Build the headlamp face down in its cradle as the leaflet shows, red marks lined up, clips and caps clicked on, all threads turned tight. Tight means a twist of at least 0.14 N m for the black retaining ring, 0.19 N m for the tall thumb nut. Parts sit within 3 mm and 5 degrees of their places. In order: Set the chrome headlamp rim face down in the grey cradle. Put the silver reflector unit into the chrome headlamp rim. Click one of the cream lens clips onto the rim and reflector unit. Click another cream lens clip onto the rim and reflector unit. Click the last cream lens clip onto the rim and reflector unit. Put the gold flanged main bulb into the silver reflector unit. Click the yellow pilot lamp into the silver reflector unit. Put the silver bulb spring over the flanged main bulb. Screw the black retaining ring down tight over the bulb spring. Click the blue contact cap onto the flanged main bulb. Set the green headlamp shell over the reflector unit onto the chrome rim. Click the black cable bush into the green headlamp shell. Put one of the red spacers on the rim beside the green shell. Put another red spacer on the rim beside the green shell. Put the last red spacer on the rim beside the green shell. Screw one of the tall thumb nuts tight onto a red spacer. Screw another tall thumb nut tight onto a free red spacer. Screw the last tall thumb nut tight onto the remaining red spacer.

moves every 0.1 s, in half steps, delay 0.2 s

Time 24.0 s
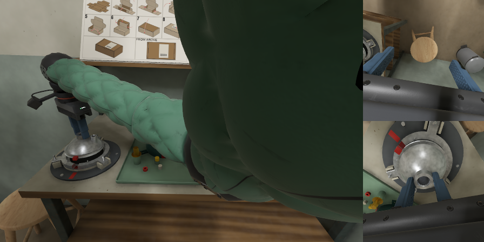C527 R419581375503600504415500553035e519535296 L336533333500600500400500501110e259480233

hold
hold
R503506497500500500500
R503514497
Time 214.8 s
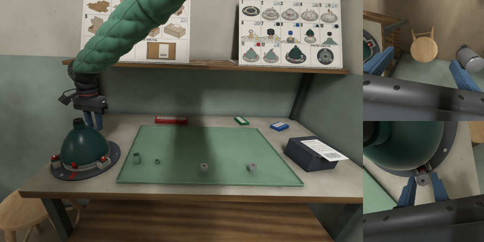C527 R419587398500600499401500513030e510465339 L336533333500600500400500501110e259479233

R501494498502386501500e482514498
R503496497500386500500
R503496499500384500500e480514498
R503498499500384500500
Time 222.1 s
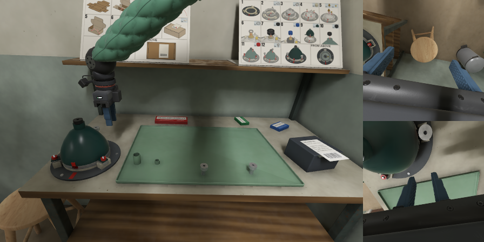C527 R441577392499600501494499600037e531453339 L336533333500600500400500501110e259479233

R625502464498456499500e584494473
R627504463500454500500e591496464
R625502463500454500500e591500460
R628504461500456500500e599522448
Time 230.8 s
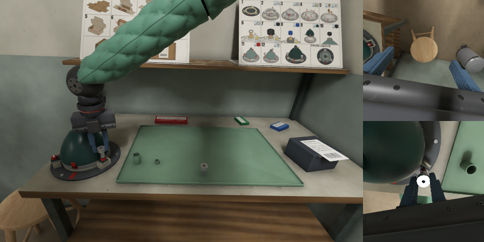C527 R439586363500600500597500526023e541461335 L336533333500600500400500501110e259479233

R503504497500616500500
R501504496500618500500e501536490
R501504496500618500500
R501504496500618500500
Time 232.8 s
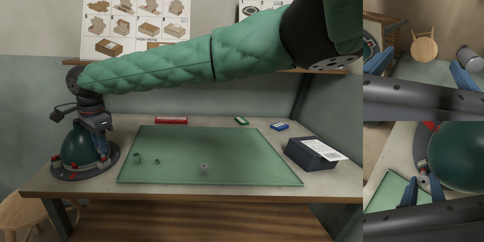C527 R439587363501600500429501570023e552498317 L336533333500600500400500501110e259479233

R503504497499568502507
R501504496499528502500
hold
R501496498500492500500
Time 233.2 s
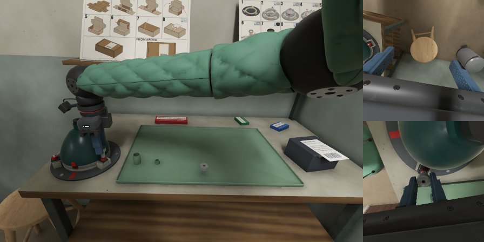C527 R439587363501600500492500600033e552507312 L336533333500600500400500501110e259479233

R501492496500452500500e491476520
R501488498502410501500e494458532
R503488499500388500500e492454533
R503494499500382500500e488458530
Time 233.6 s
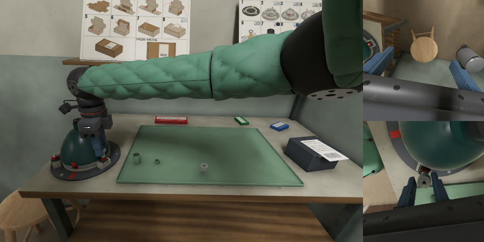C527 R439587363500600499480501598030e552505313 L336533333500600500400500501110e259479233

R503496499500382500500
R503498497498382499500e487460527
R503496497498384499500
R503496499499380502500e483458528
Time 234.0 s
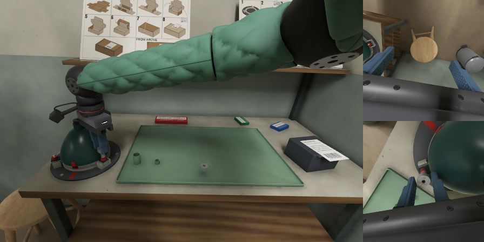C527 R439586363501600501414500551030e552496318 L336533333500600500400500501110e259479233

R501498498499382502500
R501496498500382500500
R501496496500382500500e477466524
R501496498498384499500
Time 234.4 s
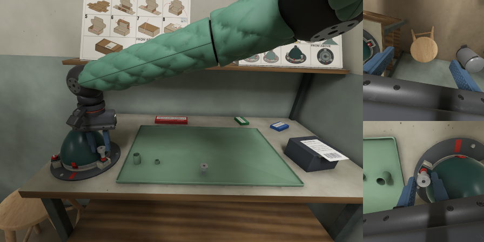C527 R439586363500600500405500469030e551487323 L336533333500600500400500501110e259479233

R502496501500384500500
R503496499500382500500e477470520
R503496497500382500500
R503494499500380500500e475468519
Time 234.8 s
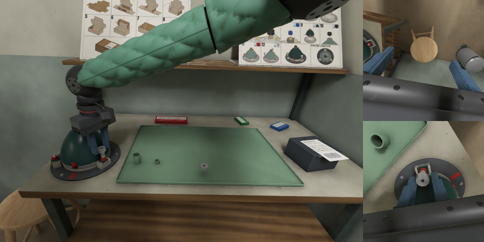C527 R439586363500600500461500408030e549479327 L336533333500600500400500501110e259479233

R501498496500384500500
R501496498500384500500e474474517
R503498497498384499500
R503496499500384500500e474472517
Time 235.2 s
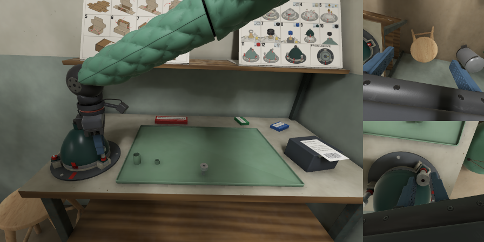C527 R439586363500600500545500411030e546472331 L336533333500600500400500501110e259479233

R501498496500384500500
R501496498500386500500
R503496499500390500500e478484510
R503496499499386502500
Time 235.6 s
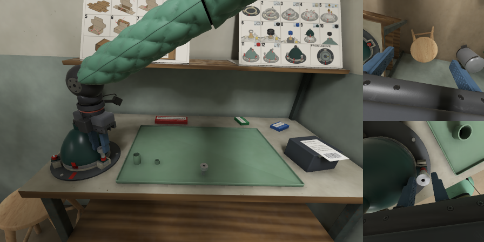C527 R439586363501600500597499475030e543465334 L336533333500600500400500501110e259479233

R503500497500386500500e475482511
R503506497500388500470
R501504498500422500500
R501500498500466500500
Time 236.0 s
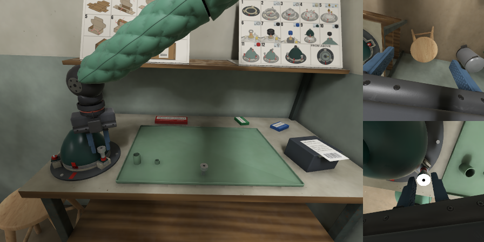C527 R439587363500600500585500553030e540460335 L336533333500600500400500501110e259479233

hold
hold
hold
R501502498500546500500e490518499
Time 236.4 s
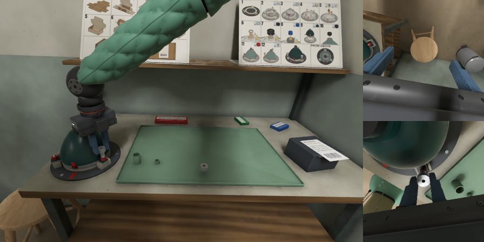C527 R439587363501600500560500580024e539458336 L336533333500600500400500501110e259479233

R501502498500592500500
R501502498500614500500
R501502496500616500500e505536491
R501502496502616501500
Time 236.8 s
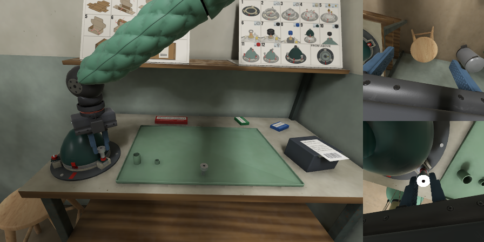C527 R439587363501600500587499549024e540460335 L336533333500600500400500501110e259479233

R503502497502614501500e503534490
R503502497500616500500
R503502497500614500500e501536490
R503502497500616500500
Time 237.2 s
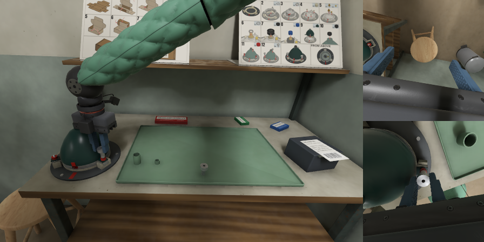C527 R439587363500600500595500470024e543465333 L336533333500600500400500501110e259479233

R503502497500618500500
R503502497500620500500e502542486
R503502497500622500500
R503502497500620500500e500540485
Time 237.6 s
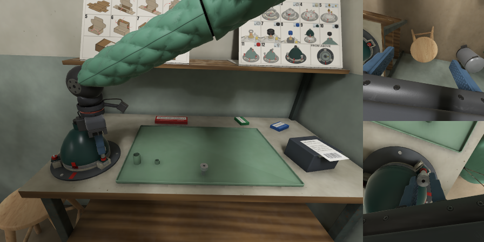C527 R439587363500600500542500409024e546472331 L336533333500600500400500501110e259479233

R504502495500622500500
R504502495500622500500e501544484
R504502495500620500500
R502502494500618500500e497544482
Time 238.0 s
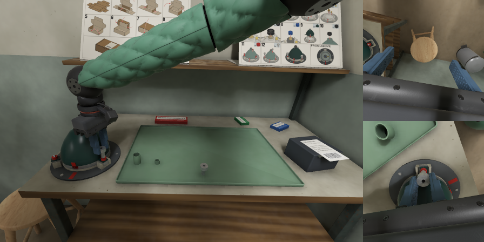C527 R439587363500600500458500409024e548479328 L336533333500600500400500501110e259479233

R502502494500622500500
R502502494500622500500e496546480
R504502495500620500500
R502502494500620500500
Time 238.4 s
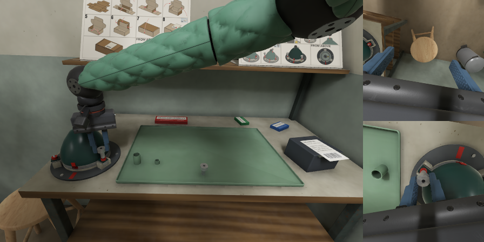C527 R439587363500600500404500473024e550486323 L336533333500600500400500501110e259479233

R502502494500622500500e492548479
R501502496500622500500
R501502496500622500500
R501502496500620500500e487550475
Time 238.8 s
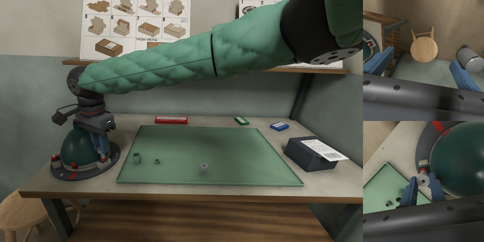C527 R439587363500600500416500555024e552495319 L336533333500600500400500501110e259479233

R501502496500620500510
R501502496500588500507
R501502496500544500500
R501494498500484500500e490490511
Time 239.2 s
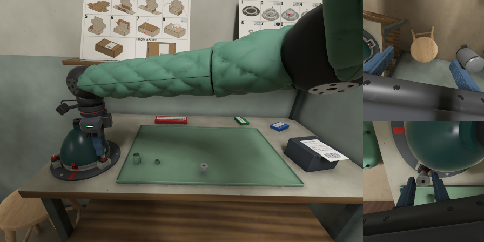C527 R439587363501600500485500599034e552505313 L336533333500600500400500501110e259479233

R501490498499426502500
R503488499499394502500e493454534
R503492497500386500500e492452533
R503494499500384500500e488456532
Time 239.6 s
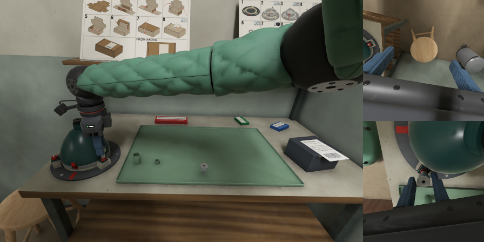C527 R439587363500600500461501592031e552504313 L336533333500600500400500501110e259480233

R503496499500380500500
R503496499500382500500e485462527
R501496498499384502500
R501496498498384499500e481462526
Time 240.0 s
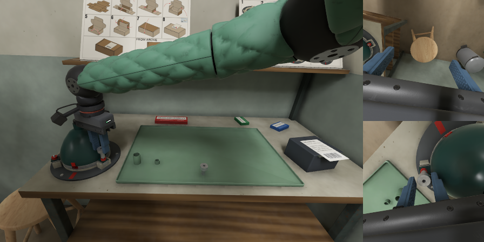C527 R439587363501600500405500532031e552495319 L336533333500600500400500501110e259480233

R503498499498384499500
R501496498500384500500e479462525
R503496497500380500500
R501496498500382500500
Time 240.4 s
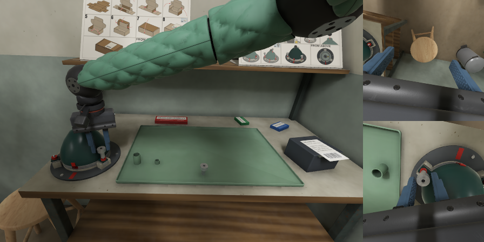C527 R439586363501600500413500451031e551486324 L336533333500600500400500501110e259479233

R503498499498384499500e477470520
R503496499500384500500
R503496499500384500500e479466519
R501498496498384499500
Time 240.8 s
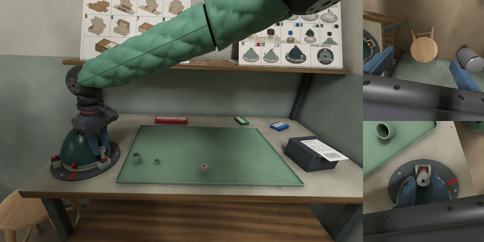C527 R439586363501600500482500402031e548478328 L336533333500600500400500501110e259479233

R501496498498382499500
R501496496500382500500e476476515
R503496499499384502500
R503496499500384500500e477476514
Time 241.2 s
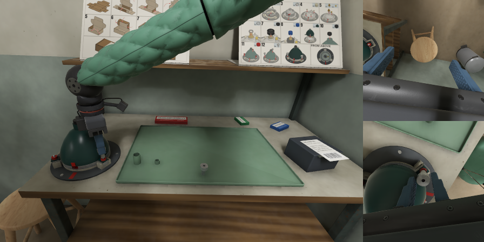C527 R439587363501600500562499421031e546471331 L336533333500600500400500501110e259479233

R503498497500384500500
R501496498500384500500e475478513
R503498497500384500500
R501498498500386500500e475482511
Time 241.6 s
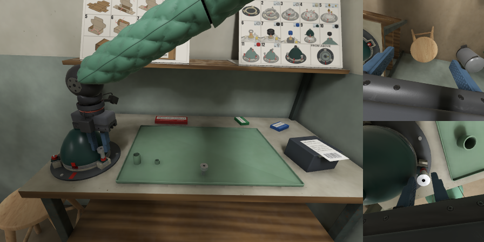C527 R439586363501600500600499495031e543465334 L336533333500600500400500501110e259479233

R503504497498388499500
R500504500500412500469
R503502499500454500500
hold
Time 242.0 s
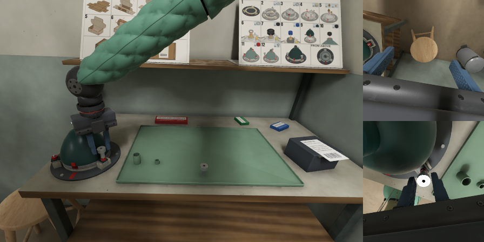C527 R439587363501600500572499569031e540460336 L336533333500600500400500501110e259479233

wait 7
R503496497
hold
hold
R503496497500546500500e494514498
R503498497500590500500
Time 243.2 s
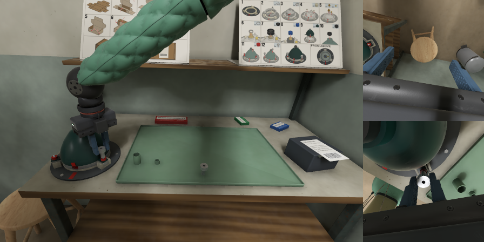C527 R439587363501600500564499577024e539460336 L336533333500600500400500501110e259479233

R503498497500612500500e502530492
R503498497500614500500
R503498497500616500500e505532491
R503498497502620501500
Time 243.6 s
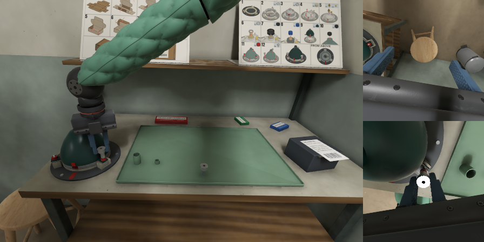C527 R439588363501600500594499534024e541462335 L336533333500600500400500501110e259479233

R503498497502620501500e506534489
R503498497500620500500
R503498497500618500500e502536488
R504498495500616500500
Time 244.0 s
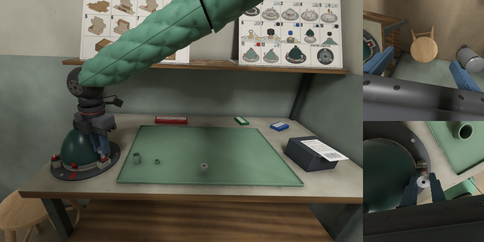C527 R439588363500600500588500453024e544468332 L336533333500600500400500501110e259479233

R503498497500618500500e502538488
R503498497500618500500
R503498497500616500500e500540485
R503498497500618500500
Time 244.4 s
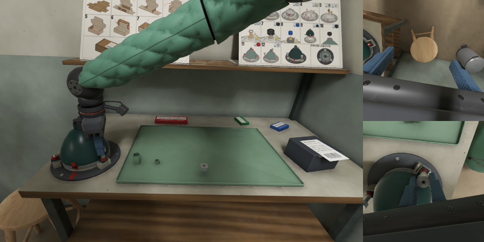C527 R439588363500600500522500402024e547474329 L336533333500600500400500501110e259479233

R503498497500618500500e499540485
R503498497500618500500
R503498497500620500500e497542482
R504498495501618498500
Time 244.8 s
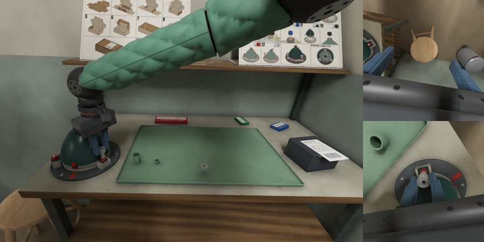C527 R439588363500600500442500419024e549482326 L336533333500600500400500501110e259479233

R504498495501616498500e495542482
R503498497500616500500
R503498497500618500500e494546479
R504498495500616500500
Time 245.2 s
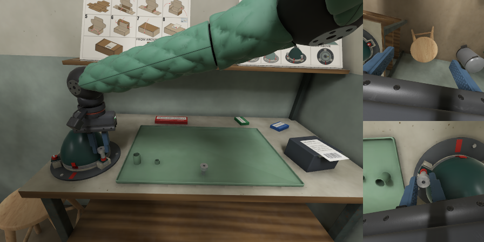C527 R439588363500600500400500491024e551490322 L336533333500600500400500501110e259479233

R504498495500620500500e490546478
R504498495500618500500
R504498495500618500500e486546477
R504498495500612500510
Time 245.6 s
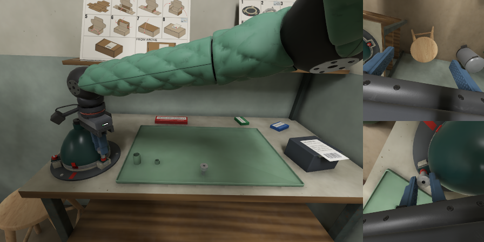C527 R439588363500600500428500569024e552499316 L336533333500600500400500501110e259479233

R504498495500576500507
R506498496500530500500
R502498501500506500500
R500498500500494500500
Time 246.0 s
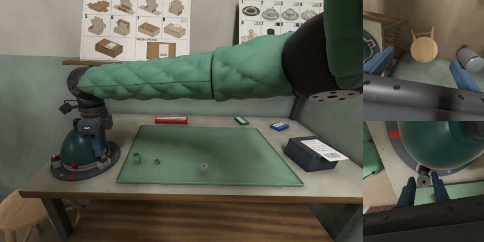C527 R439588363500600500493500600034e552507311 L336533333500600500400500501110e259479233

R501494498500456500500e489480520
R501488498500414500500
R502488501500390500500e491452535
R501494496500384500500e490454532
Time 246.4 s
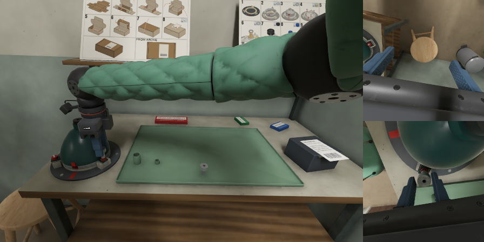C527 R439588363500600500484500599031e552506312 L336533333500600500400500501110e259480233

R503494499500382500500
R503496499498384499500e484460529
R503496499498384499500
R501496498500384500500e483462526
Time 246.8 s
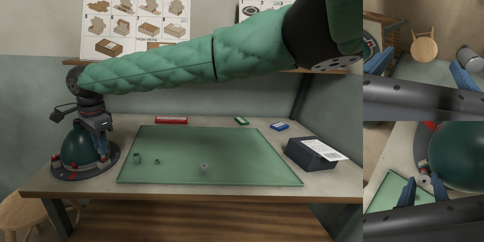C527 R439587363500600500417500555031e552496318 L336533333500600500400500501110e259479233

R501496496499384502500
R503494499499384502500e481462526
R501498496498384499500
R501496498500382500500
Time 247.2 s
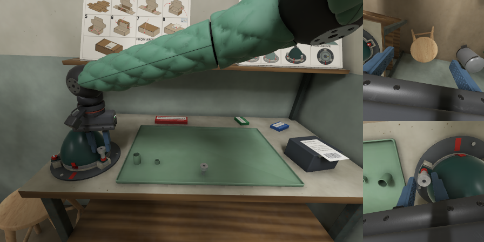C527 R439586363500600500403500474031e551488323 L336533333500600500400500501110e259479233

R501498498500382500500e478468522
R503496499500384500500
R503494499500386500500e477468520
R503496497500386500500
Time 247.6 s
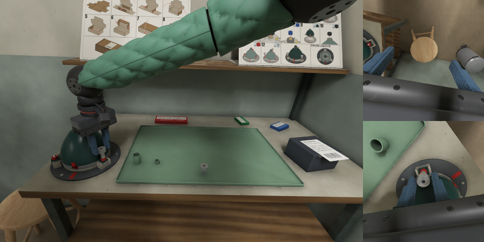C527 R439587363500600500456500410031e549480327 L336533333500600500400500501110e259479233

R503496499500382500500e476472517
R501498498500384500500
R501496498500384500500e474474517
R503496497498386499500
